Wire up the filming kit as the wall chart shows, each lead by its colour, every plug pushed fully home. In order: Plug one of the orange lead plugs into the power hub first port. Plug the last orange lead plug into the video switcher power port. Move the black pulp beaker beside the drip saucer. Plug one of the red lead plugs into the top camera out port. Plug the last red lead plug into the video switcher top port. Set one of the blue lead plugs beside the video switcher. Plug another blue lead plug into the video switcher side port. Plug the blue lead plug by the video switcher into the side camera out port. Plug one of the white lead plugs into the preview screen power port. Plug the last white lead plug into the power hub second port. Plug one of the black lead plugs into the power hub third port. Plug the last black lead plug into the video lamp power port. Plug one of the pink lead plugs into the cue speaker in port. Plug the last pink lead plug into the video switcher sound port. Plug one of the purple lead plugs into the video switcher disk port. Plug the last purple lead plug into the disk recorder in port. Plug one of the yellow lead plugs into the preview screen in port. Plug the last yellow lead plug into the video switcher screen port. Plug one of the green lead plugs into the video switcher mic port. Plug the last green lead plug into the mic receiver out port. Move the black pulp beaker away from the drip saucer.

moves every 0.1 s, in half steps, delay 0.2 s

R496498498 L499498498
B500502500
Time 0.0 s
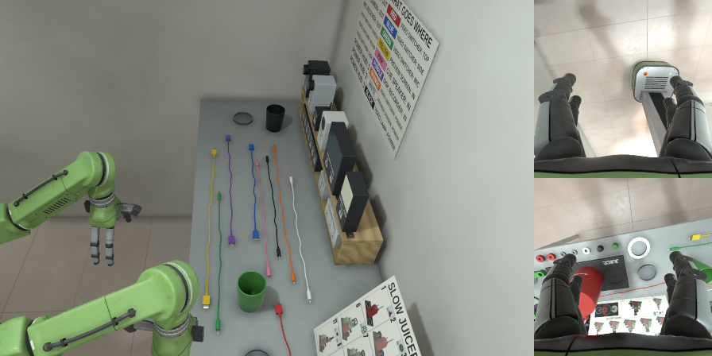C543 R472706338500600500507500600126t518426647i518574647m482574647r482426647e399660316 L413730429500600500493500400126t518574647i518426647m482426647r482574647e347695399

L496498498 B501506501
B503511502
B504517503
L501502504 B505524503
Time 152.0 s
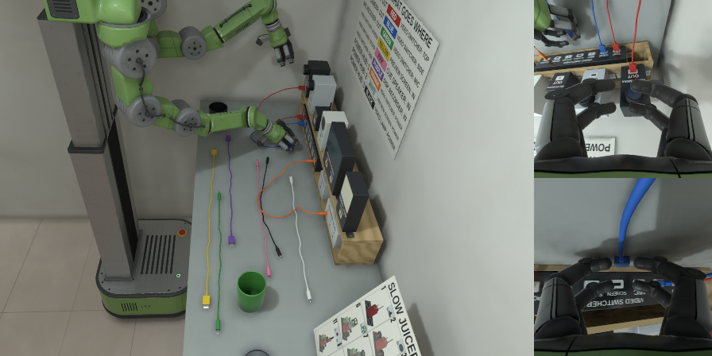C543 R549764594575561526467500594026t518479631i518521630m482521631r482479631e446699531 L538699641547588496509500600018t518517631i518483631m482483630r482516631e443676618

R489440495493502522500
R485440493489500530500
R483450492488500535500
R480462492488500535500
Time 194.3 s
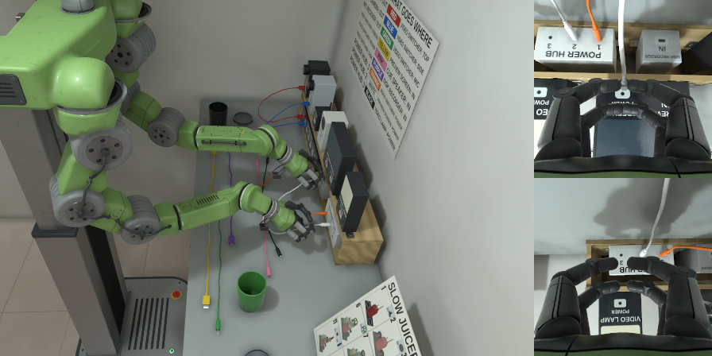C543 R553748463582557509489500599010t518487630i518513630m482513630r482488630e434703423 L563729501578562506492500600006t519512630i518490630m482495629r482506629e437696513

hold
hold
hold
hold
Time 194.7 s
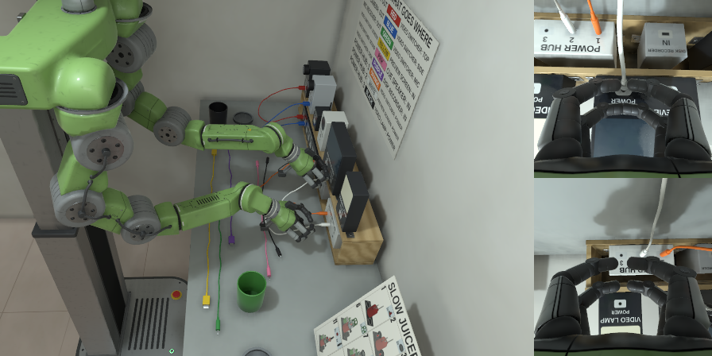C543 R553748463582557509489500599010t518487630i518513630m482513630r482488630e433703423 L566728501577564506493500600006t519512630i518490630m482495629r482506629e442694512

hold
L503498501
L507498500
L507498500
L507498500
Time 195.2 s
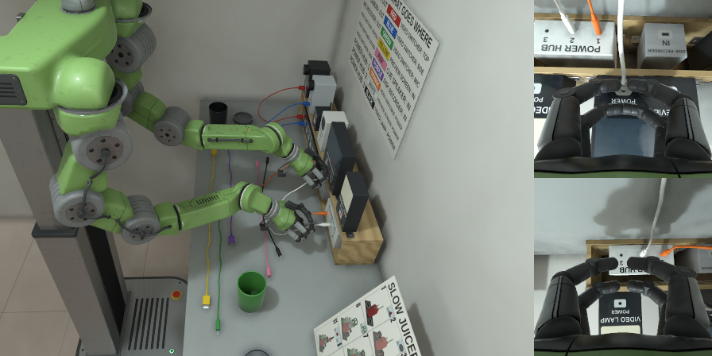C543 R553748463582557509489500599010t518487630i518513630m482513630r482488630e433703423 L566728501577564506493500600006t519512630i518490630m482495629r482506629e442694512

L507496500501500497500
L506498501502500492500
L503496501502500482500i500514491m500511493r500488492
L501494502502500472500t499490494i500517489m500513491r500486490
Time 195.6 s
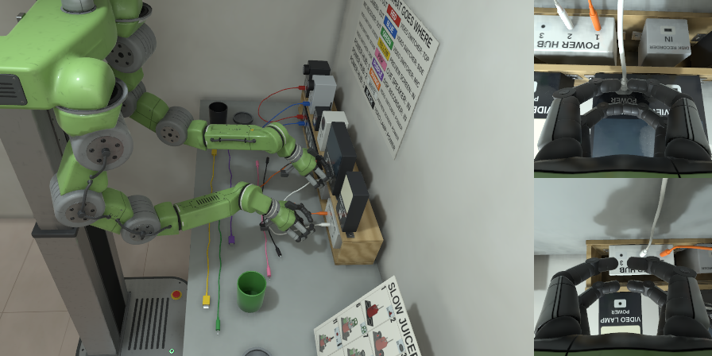C543 R553748463582557509489500599010t518487630i518513630m482513630r482488630e433703423 L568728501577563506493500600006t519512630i518490630m482495629r482506629e444694512

L501494502502500464500t499488493i500519487m500516489r500483488
L500494500502500464500t500486491i500521485m500518487r500481486
L502494499500500476500t500485490i500523483m500520485r500479484
L506494501t500483488i500526480m500522482r500477482
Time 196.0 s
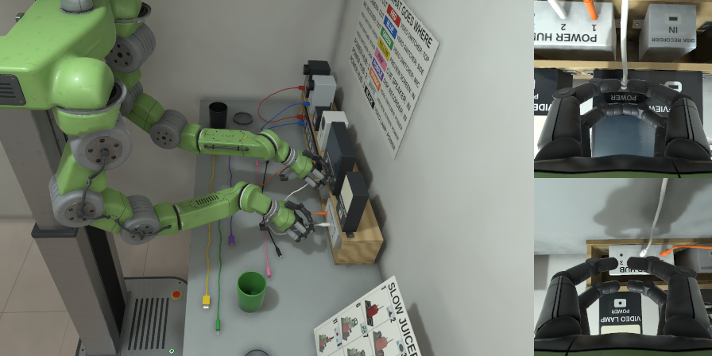C543 R553748463582557509489500599010t518487630i518513630m482513630r482488630e434703423 L568727501587549507492500600006t518512630i518490630m482495629r482506629e438699513

hold
L506492501501500497500
hold
hold
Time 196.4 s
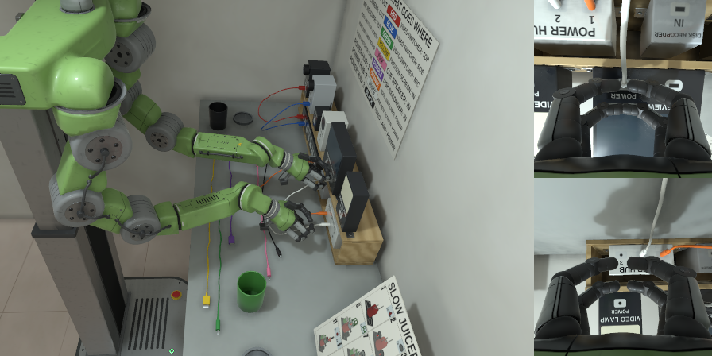C543 R553748463582557509489500599010t518487630i518513630m482513630r482488630e434703423 L568727501591540507493500600006t518512630i518490630m482495629r482505629e435701513

L508492502
L510492500
L513490501
L516490501
L516490501
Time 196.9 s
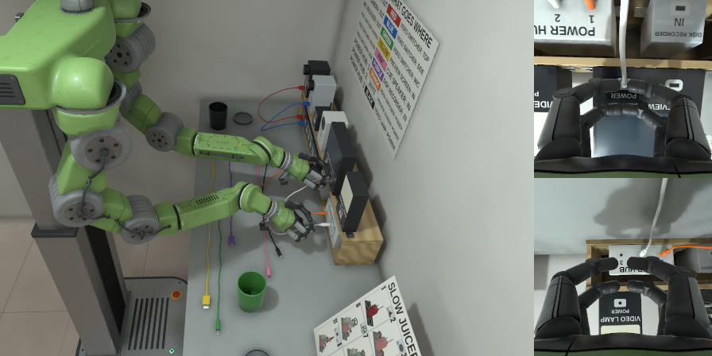C543 R553748463582557509489500599010t518487630i518513630m482513630r482488630e434703423 L568727501591540507493500600006t518512630i518489630m482495629r482505629e436701513

L517492500
hold
hold
hold
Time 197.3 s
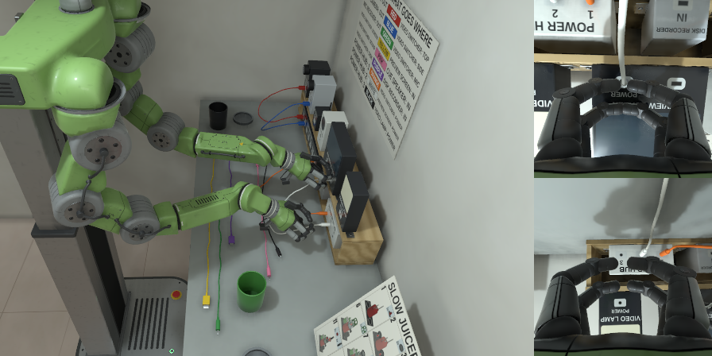C543 R553748463582557509489500599010t518487630i518513630m482513630r482488630e434703423 L570726501591540507493500600006t518512630i518489630m482495629r482505629e437701513

L503496501t500487492i500521486m500518487r500482487
L497496499t500495497i500508496m500507496r500493496
L497496499t500501500i500501500m500500501r500500501
L497496499t500501500i500499500m500499500r500501500
Lt500502500i500498500m500498500r500501500
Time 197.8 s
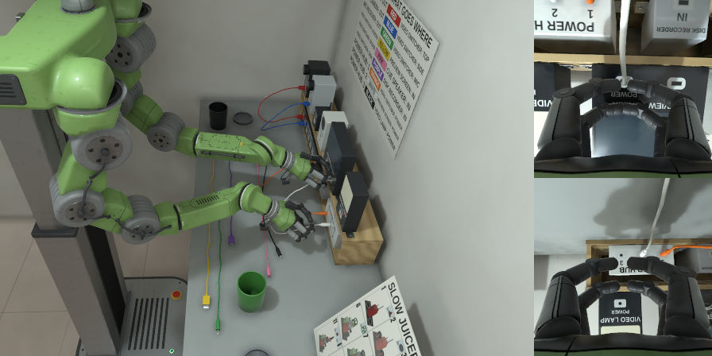C543 R553748463582557509489500599010t518487630i518513630m482513630r482488630e434703423 L569726501592540507493500600006t518512630i518490630m482495629r482506629e436701513

Lt500502500i500498500r500501499
Lm500499499
Lm500498500r500503500
Lt500498500m500496500r500505500
Lm500496501r500504501
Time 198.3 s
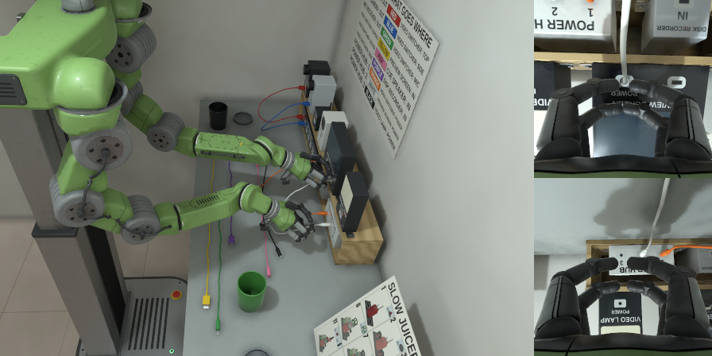C543 R553748463582557509489500599010t518487630i518513630m482513630r482488630e434703423 L569726501592539507493500600011t518515630i518488630m482492629r482508629e436701513

Rt500497500i500503500m500503500r500496500 L496498501m500497501r500503501
R495496496498504501500t500495500i500505500m500505500r500494500 L488492501m500498501
R492494491498510504500 L477484499
R486490483500518507500 L461470500501498504500
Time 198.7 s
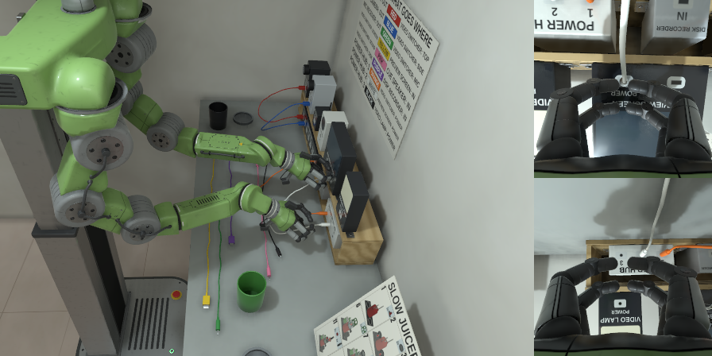C543 R553748463582557509489500599013t518485630i518514630m482514630r482486630e434703423 L569726501592539507493500600009t518513630i518488630m482488630r482512630e436701513

R481486476501526512500 L446458503501494512500t500503500i500497500m500497500r500503500
R478484471500530514500 L442452508497490521500t500505500i500494500m500494500r500505500
R477482467500534514500 L444454514496488527500r500505500
R476484465502536513500 L455460516496486529500
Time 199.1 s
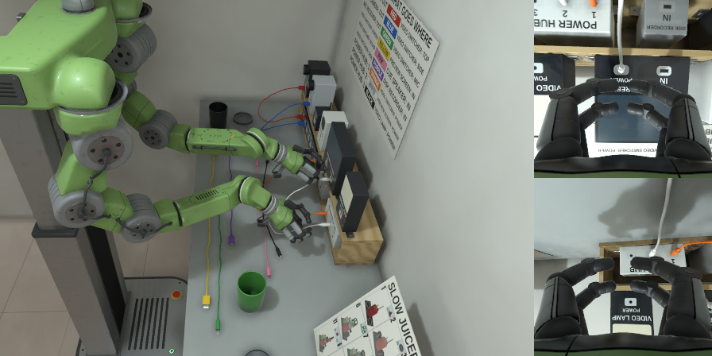C543 R550746459578562497504500600020t518482630i518518630m482518630r482482630e434702424 L560719502589544509490500599012t518515630i518486630m482486630r482514630e430700514

R476484465503536515500 L466470518495484532500
R476484468503534515500 L475478520494484533500
R476484468503534515500 L479480519494486531500
R479486473503530512500 L481484515495488525500
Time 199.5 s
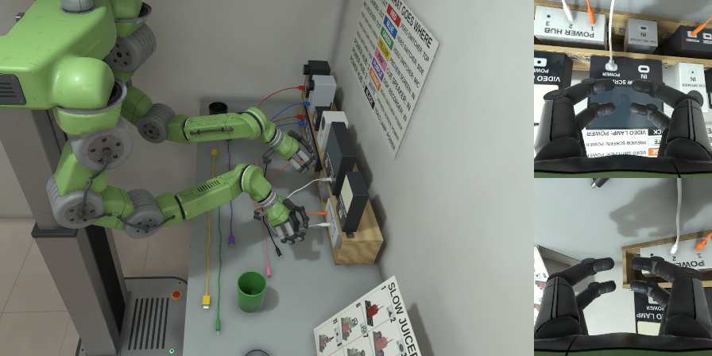C543 R545743451569570480529500596020t518482630i518518630m482518630r482482630e435700425 L551713506577562516480500598020t518518630i518482630m482482630r482518631e430694514

R484488477504524509500 L486488512496490519500
R487492485503516508500 L490492510496494515500
R490494490501510504500
L497496502498498504500
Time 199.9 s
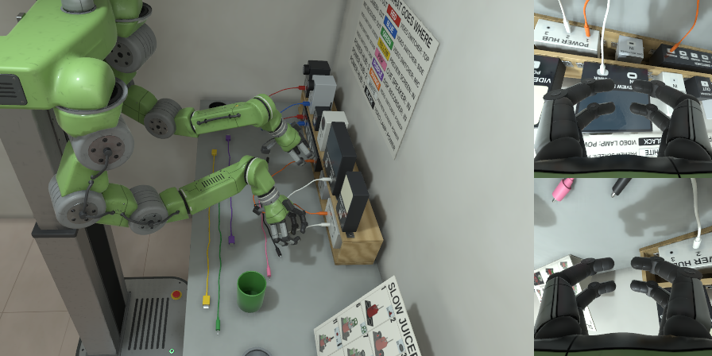C543 R541740446558576469547500589020t518482630i518518630m482518630r482482630e438697426 L548710509564575519472499596020t518518630i518482630m482482630r482518631e435688513

hold
hold
hold
B499501500
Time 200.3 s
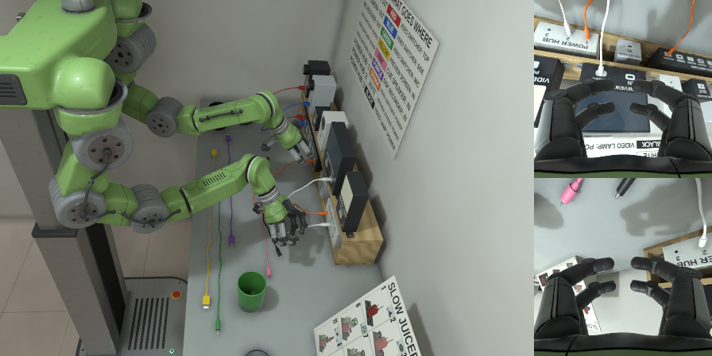C543 R541740445556576468549501587020t518482630i518518630m482518630r482482630e438696427 L547710510562577518471500596020t518518630i518482630m482482630r482518631e437687513

B494508500
B486520499
R493496505500500500500 B478532499
B476537499
B478533499
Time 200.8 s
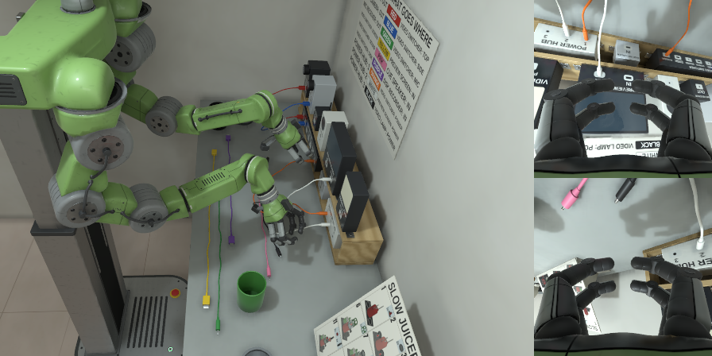C543 R537741448555577468549500587020t518482630i518518630m482518630r482482630e432696434 L545710512561577519472499596020t518518630i518482630m482482630r482518631e431687520

B486521499
hold
hold
hold
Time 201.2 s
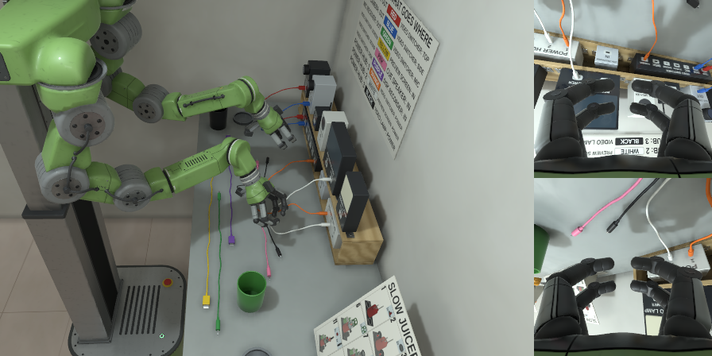C543 R526739463556576467549501587020t518482630i518518630m482518630r482482630e426696443 L532709528562576517472501596020t518518630i518482630m482482630r482518631e425687529

hold
R494494509
hold
hold
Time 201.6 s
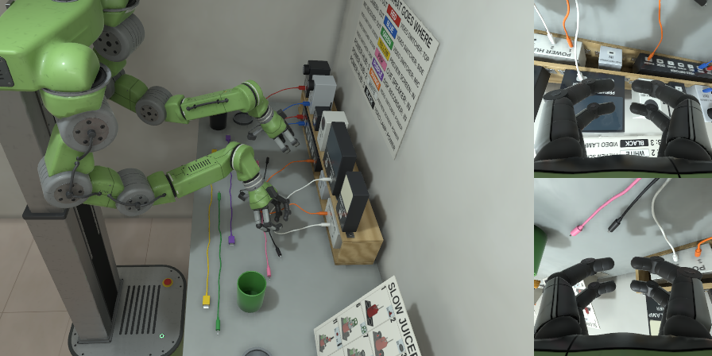C543 R529741458555577468550500587020t518482630i518518630m482518630r482482630e426696442 L537711522561577519472499596020t518518630i518482630m482482630r482518631e425687528

hold
hold
hold
R499502496501504502500
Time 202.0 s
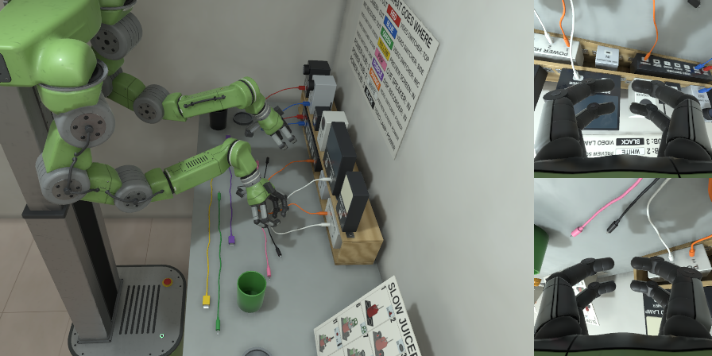C543 R527740461556576468549501587020t518482630i518518630m482518630r482482630e426696442 L534710526562577518472500596020t518518630i518482630m482482630r482518631e425687528

R497500499501508502500
R497500499503514505500
R499502498505520507500
R502504496506526508500
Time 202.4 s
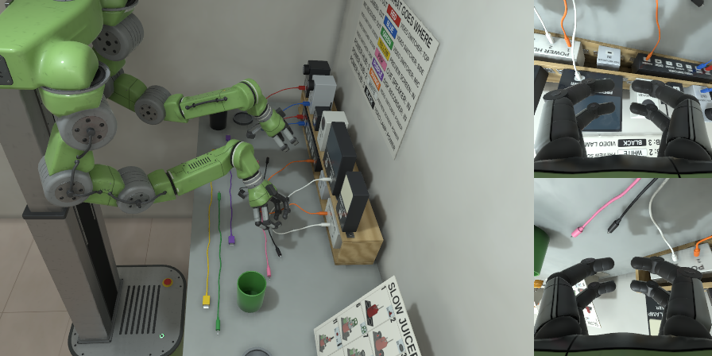C543 R528740459554577467552501585020t518482630i518518630m482518630r482482630e427696443 L535710524562577518472500596020t518518630i518482630m482482630r482518631e425687528

R504508495508528509500
R504508495510530510500
R501508494510532510500
R501506494510532508500
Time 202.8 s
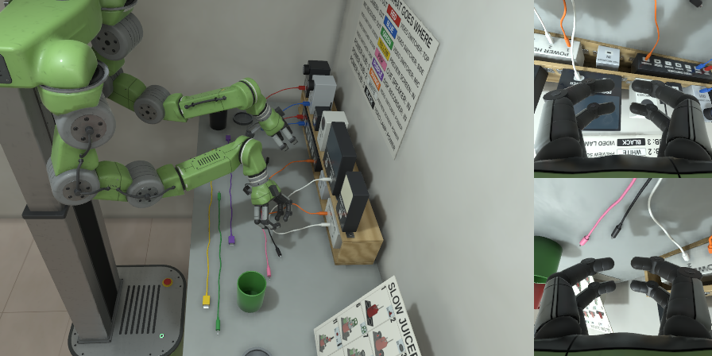C543 R528742459543582462566500575020t518482630i518518630m482518630r482482630e433694446 L535710525562577518472500596020t518518630i518482630m482482630r482518631e425687528

R499506496512530507500
R499504496512528507500
R499506496509526506500
R501506497508522504500
